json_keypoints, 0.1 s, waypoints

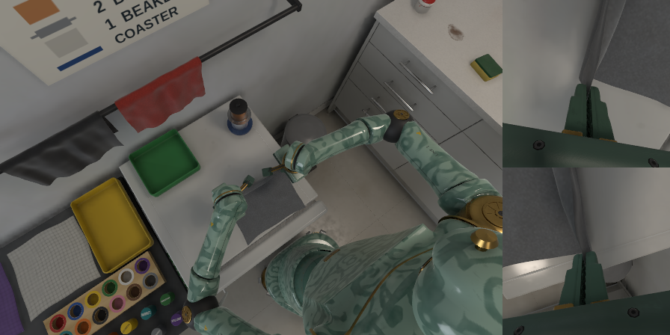R 461 -52 931, 21 -1 -98, 98 0 21, 2. L 469 170 933, 20 -1 -98, -98 0 -20, 3. Base. Camera 299 198 1795, 25 -18 -95, -57 -82 0
{"right": {"points": [436.0, -50.8, 1048.2, 449.8, -52.0, 928.5, 471.6, -52.1, 933.1]}, "left": {"points": [444.2, 170.8, 1050.1, 457.5, 169.8, 930.4, 479.7, 169.7, 935.0]}, "base": [0.0, 0.0, 0.000]}

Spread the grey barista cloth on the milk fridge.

{"right": {"points": [414.7, -48.3, 1047.9, 430.0, -49.7, 928.5, 449.5, -49.7, 932.6]}, "left": {"points": [422.2, 173.3, 1049.1, 434.5, 172.4, 929.1, 458.5, 172.3, 934.1]}, "base": [-0.2, 0.6, 0.000]}
